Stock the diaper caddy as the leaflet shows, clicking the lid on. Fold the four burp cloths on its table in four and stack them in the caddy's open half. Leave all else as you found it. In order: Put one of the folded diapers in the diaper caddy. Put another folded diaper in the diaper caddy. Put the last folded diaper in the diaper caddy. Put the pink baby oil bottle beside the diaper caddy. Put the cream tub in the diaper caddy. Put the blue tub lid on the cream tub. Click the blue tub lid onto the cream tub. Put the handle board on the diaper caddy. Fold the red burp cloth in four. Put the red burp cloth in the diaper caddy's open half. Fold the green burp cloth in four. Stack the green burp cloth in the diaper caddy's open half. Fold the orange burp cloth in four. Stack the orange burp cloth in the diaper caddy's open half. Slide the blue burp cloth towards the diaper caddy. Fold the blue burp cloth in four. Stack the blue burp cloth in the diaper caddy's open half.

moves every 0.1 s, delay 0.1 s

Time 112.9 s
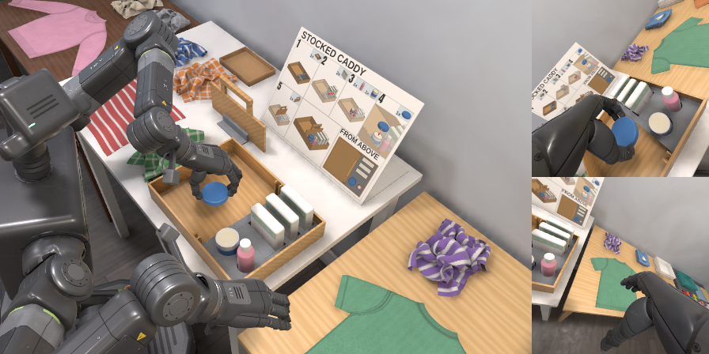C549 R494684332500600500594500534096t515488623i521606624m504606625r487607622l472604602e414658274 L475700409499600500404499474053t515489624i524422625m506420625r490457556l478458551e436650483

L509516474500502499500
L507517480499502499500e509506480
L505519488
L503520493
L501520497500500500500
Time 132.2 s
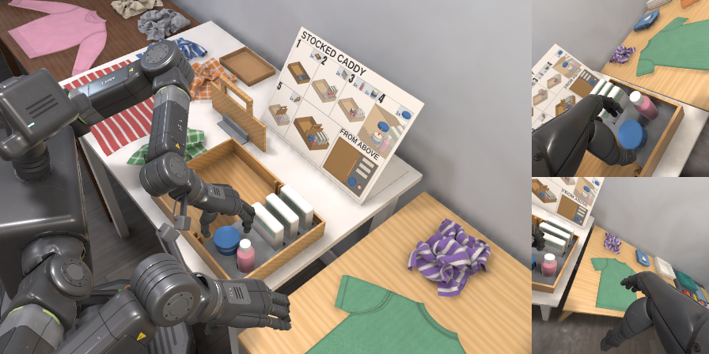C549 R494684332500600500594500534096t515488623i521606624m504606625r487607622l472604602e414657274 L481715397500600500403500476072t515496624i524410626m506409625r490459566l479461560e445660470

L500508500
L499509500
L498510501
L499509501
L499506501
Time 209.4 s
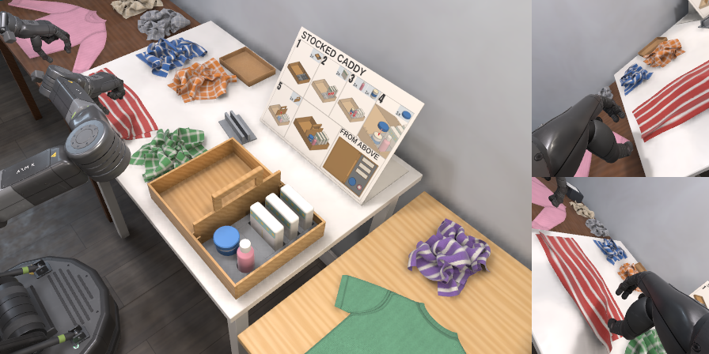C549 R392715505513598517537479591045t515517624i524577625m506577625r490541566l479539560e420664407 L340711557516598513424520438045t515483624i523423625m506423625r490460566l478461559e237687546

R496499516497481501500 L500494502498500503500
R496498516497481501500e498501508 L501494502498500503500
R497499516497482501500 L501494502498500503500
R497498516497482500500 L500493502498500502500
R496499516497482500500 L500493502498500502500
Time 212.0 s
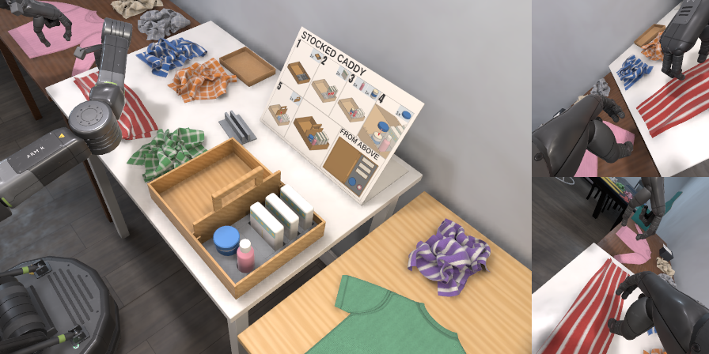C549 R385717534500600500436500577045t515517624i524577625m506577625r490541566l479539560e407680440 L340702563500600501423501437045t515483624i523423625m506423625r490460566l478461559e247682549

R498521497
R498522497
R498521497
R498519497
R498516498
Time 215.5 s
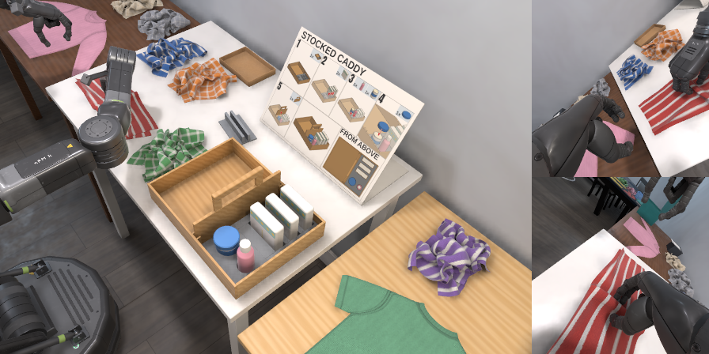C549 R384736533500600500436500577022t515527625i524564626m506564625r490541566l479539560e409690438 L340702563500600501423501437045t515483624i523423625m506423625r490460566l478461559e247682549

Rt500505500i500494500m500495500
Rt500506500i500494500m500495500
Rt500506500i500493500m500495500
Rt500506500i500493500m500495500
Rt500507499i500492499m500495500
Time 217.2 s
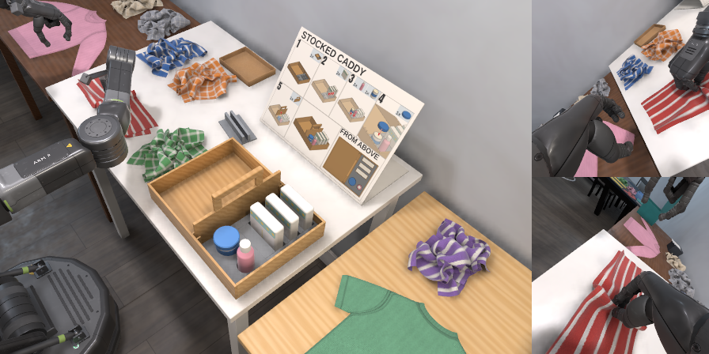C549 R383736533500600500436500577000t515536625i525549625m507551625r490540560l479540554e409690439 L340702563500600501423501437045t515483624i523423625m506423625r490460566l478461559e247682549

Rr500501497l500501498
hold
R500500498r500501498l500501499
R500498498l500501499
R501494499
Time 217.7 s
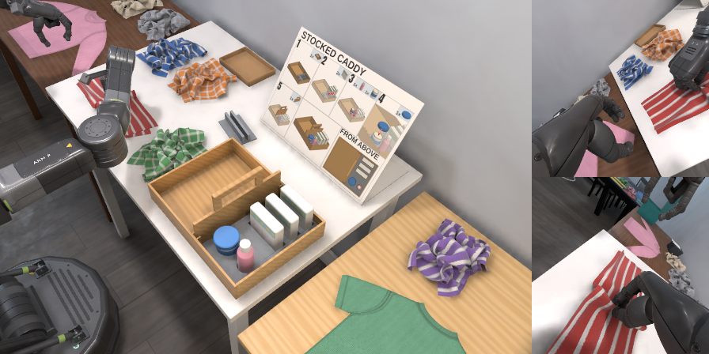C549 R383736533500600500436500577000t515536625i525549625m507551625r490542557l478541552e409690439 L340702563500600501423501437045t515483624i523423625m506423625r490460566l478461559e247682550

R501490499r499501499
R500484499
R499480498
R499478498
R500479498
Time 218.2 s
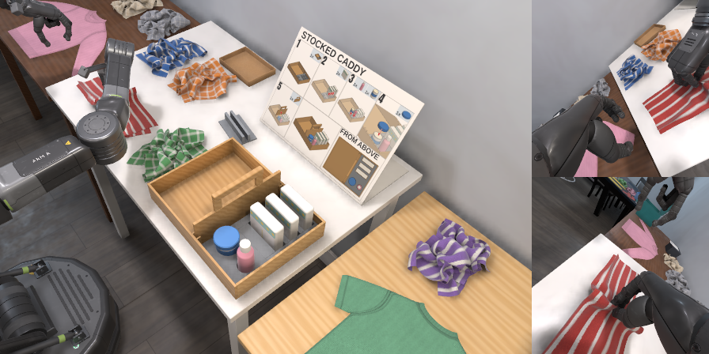C549 R384730533500600500436500577000t514536625i525548625m507551625r490543556l478542551e408687439 L340702563500600501423501437045t515483624i523423625m506423625r490460566l478461559e247682549

R500480499
R500482499
R500486499
R500490498
R500493498
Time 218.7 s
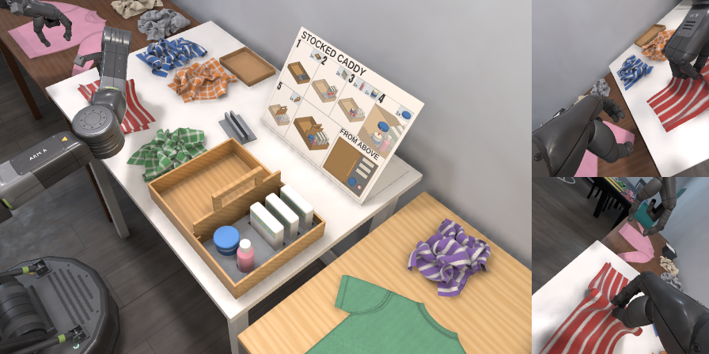C549 R384721533500600499436500577000t514536625i525548625m507551625r490543556l478542551e408683439 L340702563500600501423501437045t515483624i523423625m506423625r490460566l478461559e247682549

hold
hold
hold
R500496499
R500493499e498494500
R500487498
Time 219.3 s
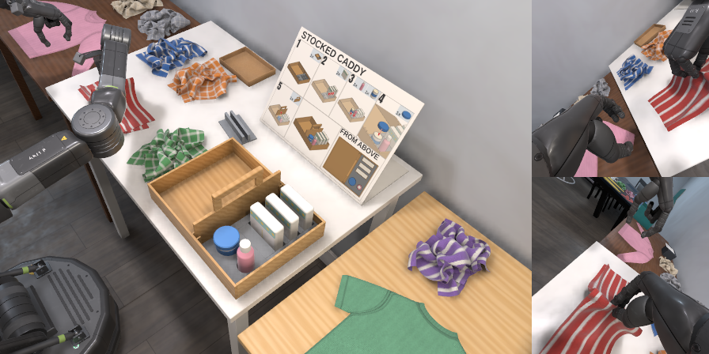C549 R384720533500600499436500577000t514536625i525548625m507551625r490543556l478542551e407682439 L340702563500600501423501437045t515483624i523423625m506423625r490460566l478461559e247682549

R500483498
R500478498501500500500
R499475499
R499473499
R499473498
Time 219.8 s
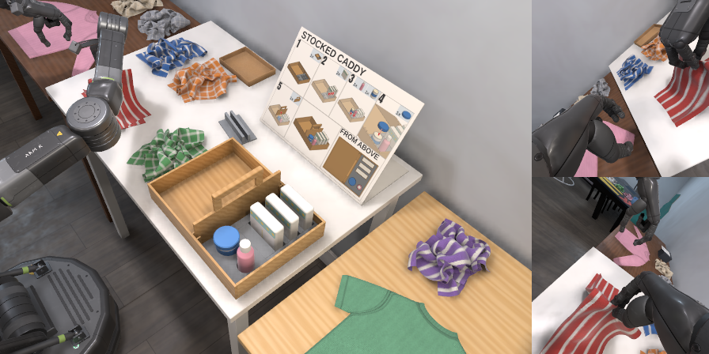C549 R384710533500600500436500577000t514536625i525548625m507551625r490543556l478542551e407677439 L340702563500600501423501437045t515483624i523423625m506423625r490460566l478461559e247682550

R500472498
R500472498e491484505
R501473498500501500500e491483504
R501474497500502499500
R504476495500504500500
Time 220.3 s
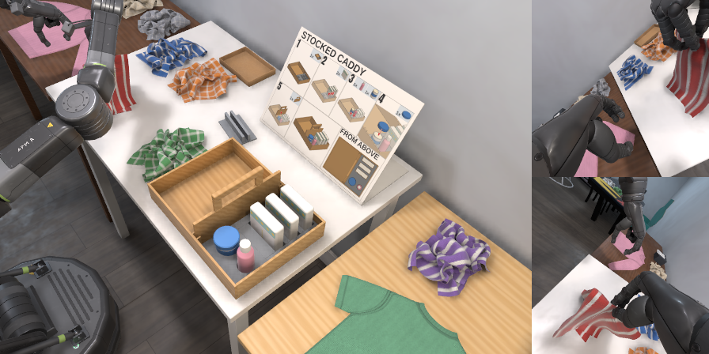C549 R384697533500600500437500578000t514536625i525548625m507551625r490543556l478542551e403669441 L340702563500600501423501437045t515483624i523423625m506423625r490460566l478461559e247682549

R507476494500507500500
R511477492501510500500
R512477491501512500500
R513479490500513500500
R513479490500513500500
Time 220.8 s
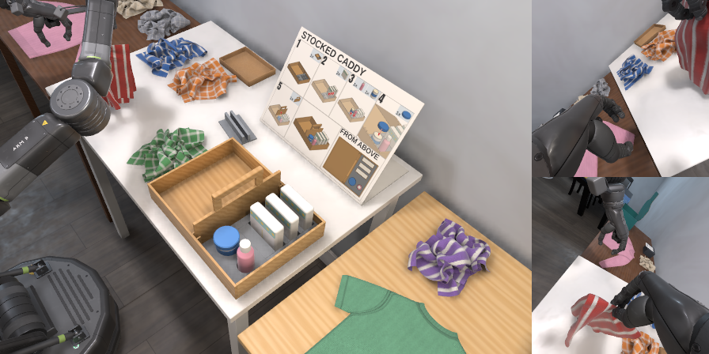C549 R389685530500600501450499587000t514537625i525548625m507551625r490543556l478542551e404663437 L340702563500600501423501437045t515483624i523423625m506423625r490460566l478461559e247682549

R512482491500511500500
R510484492500509500500
R508489494500507500500e499490494
R505491495500505500500
R502495497500503500500
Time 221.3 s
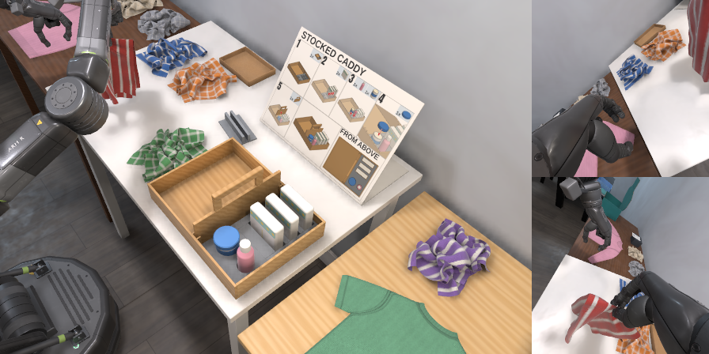C549 R394678527500600501465499594000t514537625i525548625m507551625r490543556l478542551e405658432 L340702563500600501423501437045t515483624i523423625m506423625r490460566l478461559e247682549

hold
hold
hold
hold
R500499498
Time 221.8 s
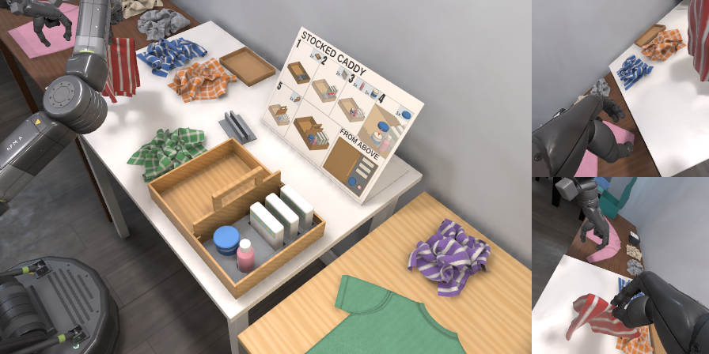C549 R394677526500600501467500594000t514537625i525548625m507551625r490543556l478542551e405656431 L340702563500600501423501437045t515483624i523423625m506423625r490460566l478461559e247682550

hold
hold
hold
hold
hold
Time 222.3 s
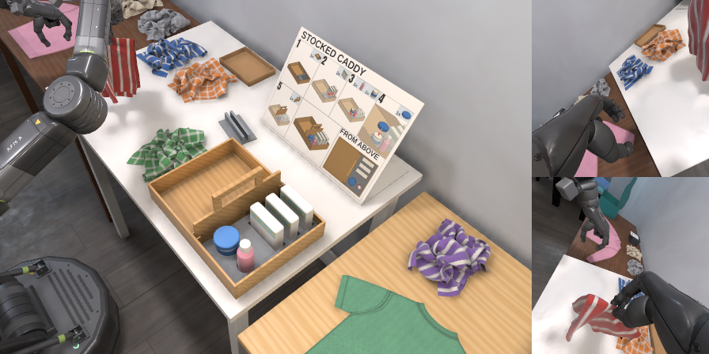C549 R394677526500600500467500594000t514537625i525548625m507551625r490543556l478542551e405656431 L340702563500600501423501437045t515483624i523423625m506423625r490460566l478461559e247682550

hold
hold
hold
hold
hold
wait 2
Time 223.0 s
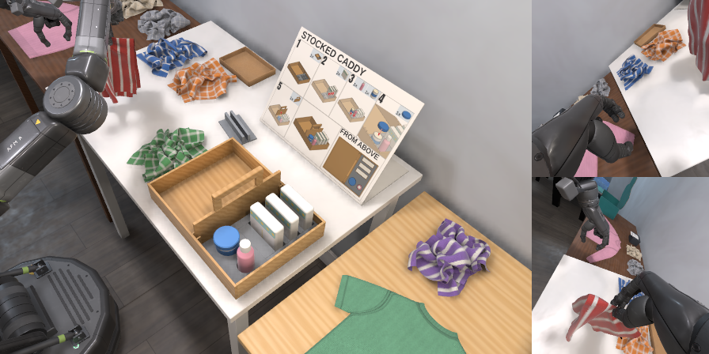C549 R394677526500600500467500594000t514537625i525548625m507551625r490543556l478542551e405656431 L340702563500600501423501437045t515483624i523423625m506423625r490460566l478461559e247682550

hold
R503498496500501500500
R507496492500503500500
R514494487500506500500
R520492483500509500500
R525490480500511500500
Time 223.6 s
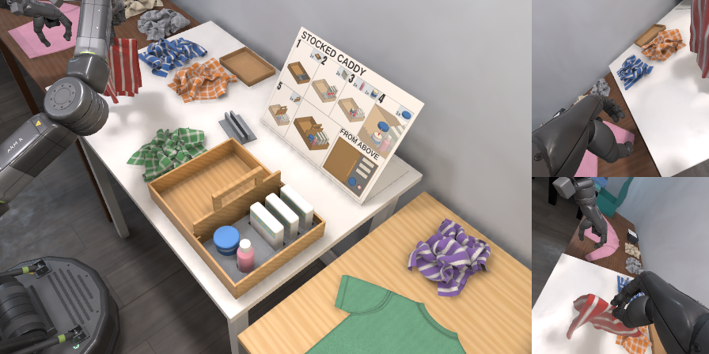C549 R397676524500600500471500596000t514537625i525548625m507551625r490543556l478542551e406656429 L340702563500600501423501437045t515483624i523423625m506423625r490460566l478461559e247682550

R529488477500513500500
R531488475500513500500e508491477
R531488475500513500500
R531488475500513500500
R531489475499514500500
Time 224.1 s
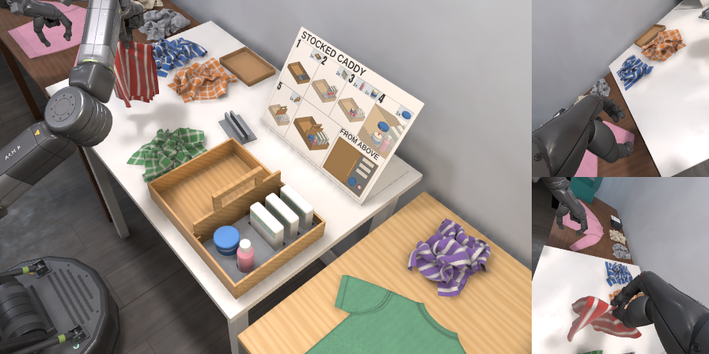C549 R412671513500600500492500600000t514537625i525548625m507551625r490543556l478542551e411653417 L340702563500600501423501437045t515483624i523423625m506423625r490460566l478461559e247682549

R532491475499514500500
R532492475500513500500
R532495474500513499500e505498479
R532498474500513499500e505499479
R532499474500513500500e504499480
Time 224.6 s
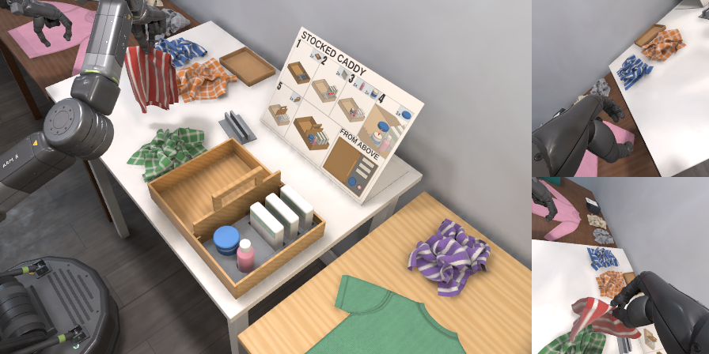C549 R428668501500600500516500599000t514537625i525548625m507551625r490543556l478542551e414651407 L340702563500600501423501437045t515483624i523423625m506423625r490460566l478461559e247682549

R532499474500513500500
R532499474500513500500
R533500473500513500500
R533500473500513500500
R533500473500513499500
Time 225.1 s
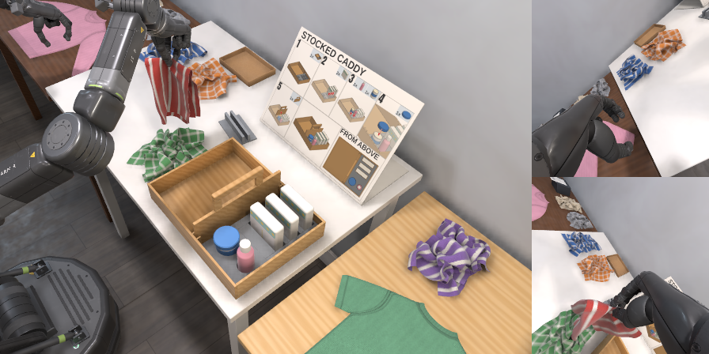C549 R445668489500600500538500593000t513537625i525548625m507551625r490543556l478542551e417652398 L340702563500600501423501437045t515483624i523423625m506423625r490460566l478461559e247682549

R532499474500513499500e501499488
R531499474500512500500e500499489
R532499474500513500500e500499492
R532500474500513500500
R531501475500512500500
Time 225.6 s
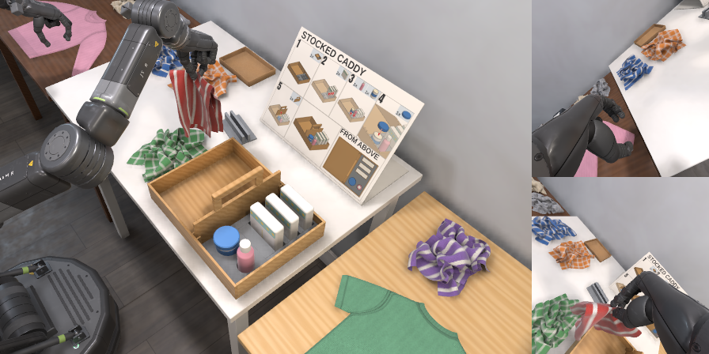C549 R462668476500600500558500582000t513537625i525548625m507551625r490543556l478542551e418652391 L340702563500600501423501437045t515483624i523423625m506423625r490460566l478461559e247682549

R528502476500511500500
R525504478500510500500
R522505480500508499500
R518507482500506499500
R516507483500505500500
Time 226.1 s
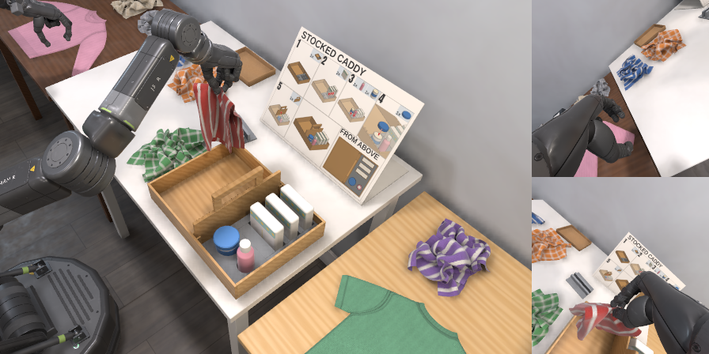C549 R476670465500600500572500570000t513537625i525548625m507551625r490543556l478542551e419654389 L340702563500600501423501437045t515483624i523423625m506423625r490460566l478461559e247682549

R514509484500504500500e502503494
R511510487500503500500
R508511490500502499500
R506513493500502500500
R503515496
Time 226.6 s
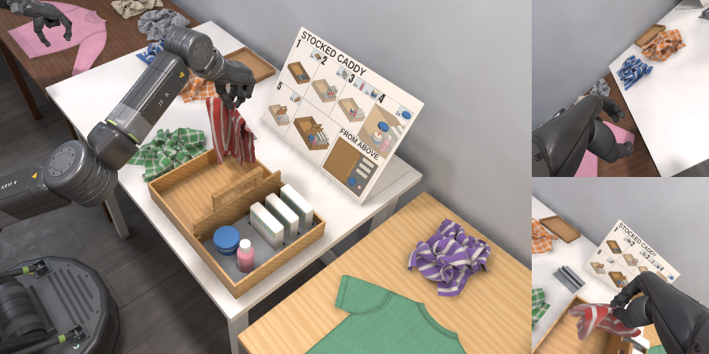C549 R483675458500600500576500565000t513537625i525547625m507551625r490543556l478542551e420656385 L340702563500600501423501437045t515483624i523423625m506423625r490460566l478461559e247682549

R501516497
R499514498
R499511499
R499508499
R499505500
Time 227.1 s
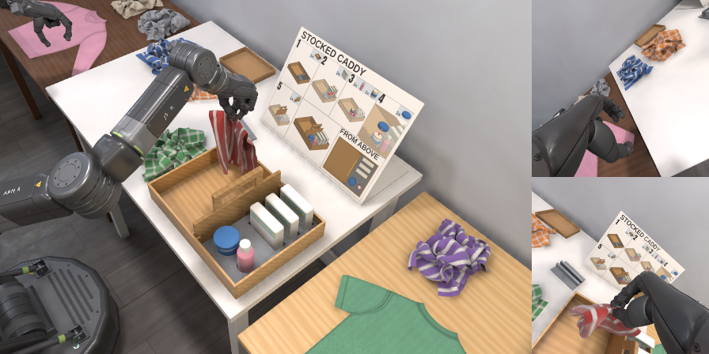C549 R484683457500600500577500564000t513537625i525547625m507551625r490543556l478542551e421660381 L340702563500600501423501437045t515483624i523423625m506423625r490460566l478461559e247682549

hold
hold
R499499499
hold
hold
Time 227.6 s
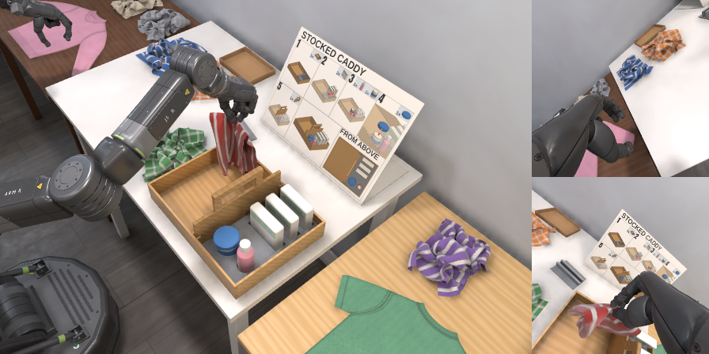C549 R484685457500600500577500564000t513537625i525547625m507551625r490543556l478542551e422661381 L340702563500600501423501437045t515483624i523423625m506423625r490460566l478461559e247682549

hold
hold
hold
hold
hold
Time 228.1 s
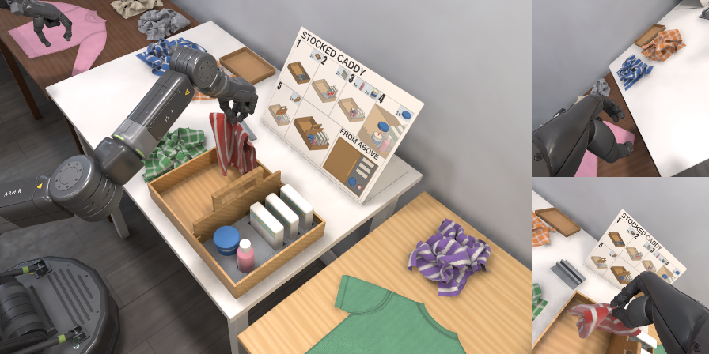C549 R484685457500600500577500564000t513537625i525547625m507551625r490543556l478542551e422661381 L340702563500600501423501437045t515483624i523423625m506423625r490460566l478461559e247682549

hold
hold
hold
hold
hold
hold
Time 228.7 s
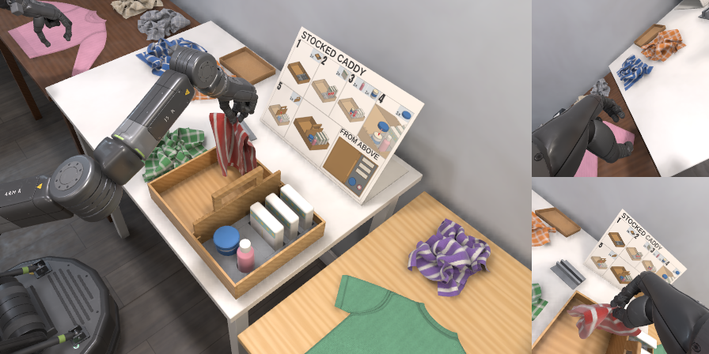C549 R484685457500600500577500564000t513537625i525547625m507551625r490543556l478542551e422661381 L340702563500600501423501437045t515483624i523423625m506423625r490460566l478461559e247682549

R499501499
R499503498
R499507497
R499509496
R499511493
R499512490
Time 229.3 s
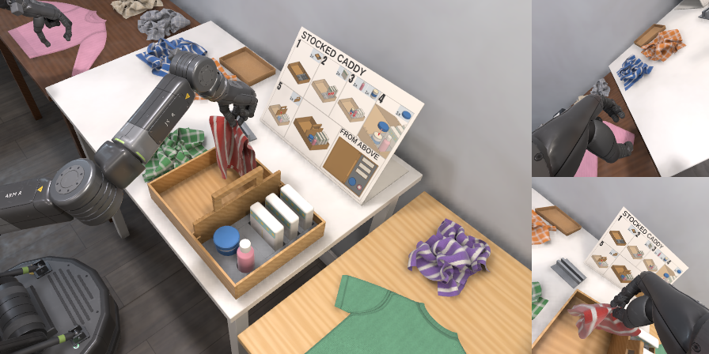C549 R484687456500600500577500564000t513537625i525547625m507551625r490543556l478542551e422662379 L340702563500600501423501437045t515483624i523423625m506423625r490460566l478461559e247682549

R500511487e499504486
R501509485
R501507485
R501509484
R499510485
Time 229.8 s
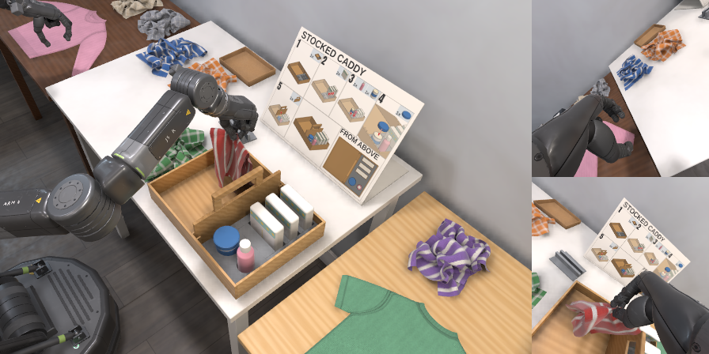C549 R484693451500600500577500564000t513537625i525547625m507551625r490543556l478542551e422665372 L340702563500600501423501437045t515483624i523423625m506423625r490460566l478461559e247682549

R497510487500500499500
R494510489501500499500
R492511490501500499500
R491512491501500498500
R490513493502500498500
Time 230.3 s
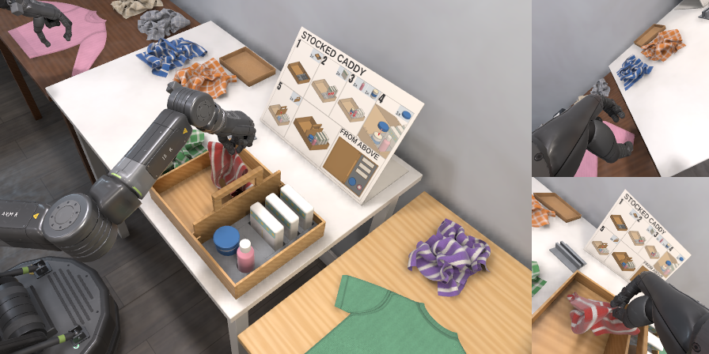C549 R483698445501600501577499564000t513537625i525547625m507551625r490543556l478542551e421669364 L340702563500600501423501437045t515483624i523423625m506423625r490460566l478461559e247682549

R490513493502500498500
R490513492
R490513492501500499500
R489513493502500498500
R489513493
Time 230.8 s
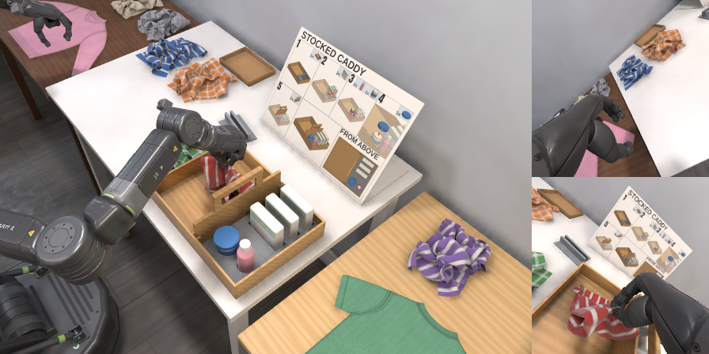C549 R478706441504600503577495564000t513537625i525547625m507551625r490543556l478542551e420673356 L340702563500600501423501437045t515483624i523423625m506423625r490460566l478461559e247682549

R490512492502500498500
R490512492e493505485
R489513493501500498500
R489513493501500498500
R489513493502500498500
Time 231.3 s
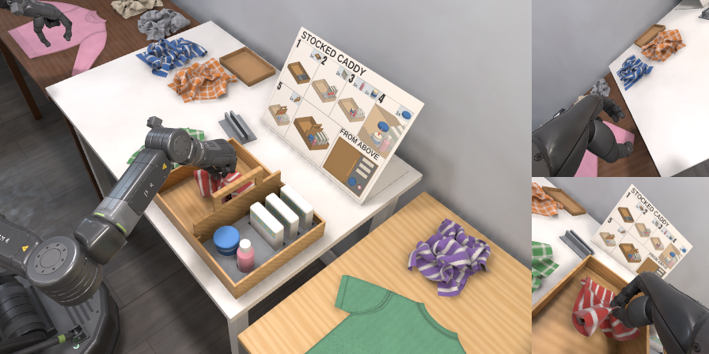C549 R474713437508599506577490564000t513537625i525547625m507551625r490543556l478542551e417677348 L340702562500600501423501437045t515483624i523423625m506423625r490460566l478461559e247682549

R489513492502500498500
R489512492502500498500
R488513493502500498500
R488512493502500497500
R488512493502500497500
